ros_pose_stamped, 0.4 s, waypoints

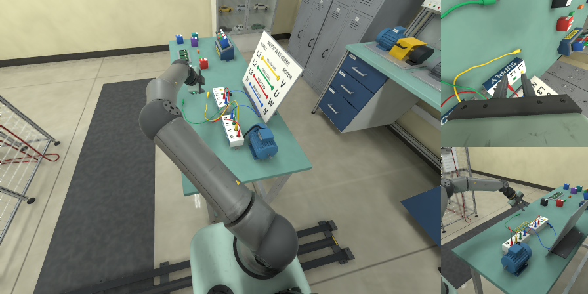R 782 56 137, 53 -41 -74, 76 -17 63, 28. Camera 4 134 652, 58 -13 -80, -22 -98 0
pose: {position: {x: 0.7822, y: 0.0556, z: 0.1374}, orientation: {x: 0.758, y: 0.546, z: 0.103, w: 0.342}}
gripper: {position: 0.0284}

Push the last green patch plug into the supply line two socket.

pose: {position: {x: 0.7938, y: 0.1122, z: 0.1373}, orientation: {x: 0.893, y: 0.301, z: 0.268, w: 0.202}}
